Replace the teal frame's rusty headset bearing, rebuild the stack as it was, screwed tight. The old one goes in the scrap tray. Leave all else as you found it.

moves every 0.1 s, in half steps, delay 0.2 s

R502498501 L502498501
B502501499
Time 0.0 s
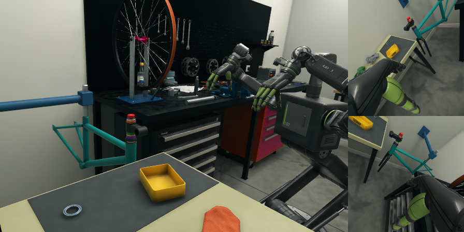C516 R563547556500600500406500467096t515488623i521606624m504606625r487607622l472604602e596531632 L595549475501600500594499534096t515512623i521394624m504394625r487393622l472396602e666531432

B508504497
B516508494
B524512491
B532516488
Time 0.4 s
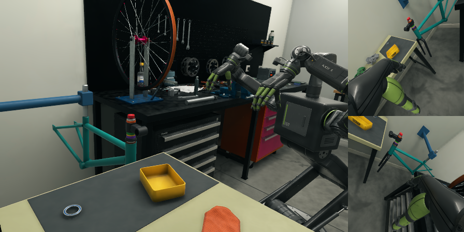C516 R562547556500600500405500468096t515488623i521606624m504606625r487607622l472604602e595531632 L594549475501600500594499533096t515512623i521394624m504394625r487393622l472396602e665531432

B539519485
B545522483
B549525481
B554527479
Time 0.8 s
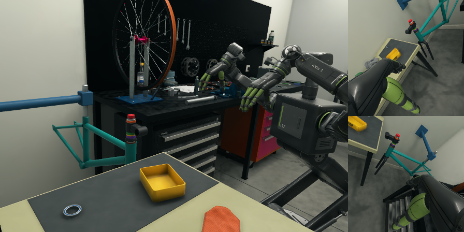C516 R550547548500600500404500471096t515488623i521606624m504606625r487607622l472604602e588531624 L579549466501600500596499529096t515512623i521394624m504394625r487393622l472396602e651531422

B558528477
B561530476
B563531476
B564531476
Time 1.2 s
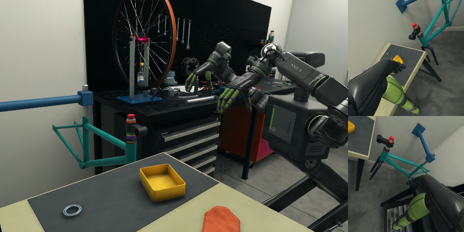C516 R531547538500600500403500478096t515488623i521606624m504606625r487607622l472604602e574531612 L555549454501600500597499523096t515512623i521394624m504394625r487393622l472396602e625531406

B563531476
B561530476
B559529477
B556527478
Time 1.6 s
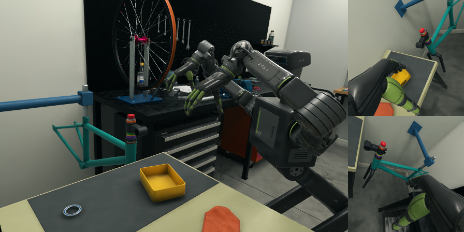C516 R506547527500600500401500486096t515488623i521606624m504606625r487607622l472604602e553531595 L522549441501600500599499515096t515512623i521394624m504394625r487393622l472396602e585531386

B552525480
B547523482
B540520485
B533516487
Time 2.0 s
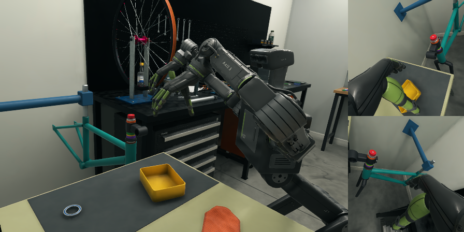C516 R487547520500600500400500492096t515488623i521606624m504606625r487607622l472604602e539531586 L498549433501600500600499509096t515512623i521394624m504394625r487393622l472396602e557531375

B526513490
B518509493
B510505496
hold
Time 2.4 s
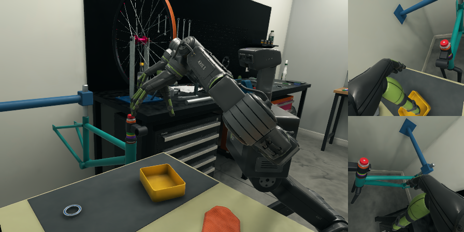C516 R477547517500600500400500495096t515488623i521606624m504606625r487607622l472604602e531531581 L485549430501600500600499506096t515512623i521394624m504394625r487393622l472396602e542531369

hold
hold
hold
hold
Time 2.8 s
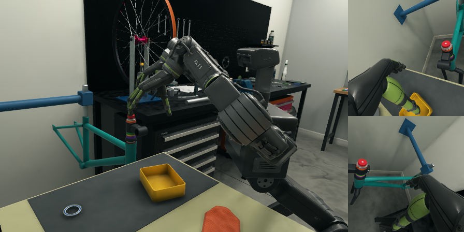C516 R477547517500600500400500495096t515488623i521606624m504606625r487607622l472604602e530531581 L485549430501600500600499505096t515512623i521394624m504394625r487393622l472396602e541531369

hold
hold
hold
R504496500 L504496500
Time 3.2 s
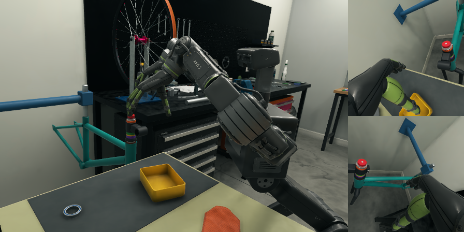C516 R476547517500600500400500495096t515488623i521606624m504606625r487607622l472604602e530531581 L484549430501600500600499505096t515512623i521394624m504394625r487393622l472396602e541531369

R502488500e500490500 L502486500e500490500
R502474500e500474500 L502474500e500474500
R502460500e500462500 L502460500e500462500
R502450500e500456498 L502450500e500456502
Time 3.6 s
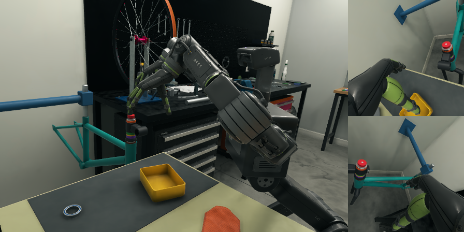C516 R476544517500600500400500495096t515488623i521606624m504606625r487607622l472604602e530529581 L484546430501600500600499505096t515512623i521394624m504394625r487393622l472396602e541528369

R502446500e500454496 L502446500e500454504
R504452500e500458498 L504452500e500458502
R504458500e500460500 L504458500e500460500
R502460500e498460500 L502460500e500460500
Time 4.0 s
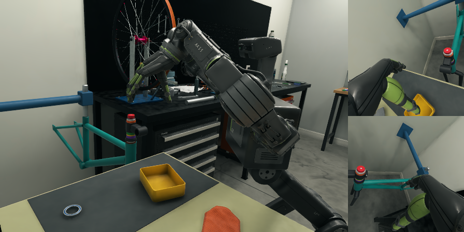C516 R476534517500600500400500495096t515488623i521606624m504606625r487607622l472604602e530519580 L484536430501600500600499505096t515512623i521394624m504394625r487393622l472396602e541519370

R502458500e500460500 L502458498e500460498
R502460500e500460500 L502460498e500462498
R504458500e500460500 L502458500e500460500
R504458500e500460500 L502458500e500460500
